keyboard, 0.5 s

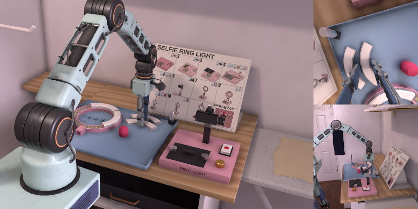R -19 723 1292, 0 100 0, -35 0 -94, 34. Base. Camera 754, 2 45 89, 100 -5 0

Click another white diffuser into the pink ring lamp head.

> x34
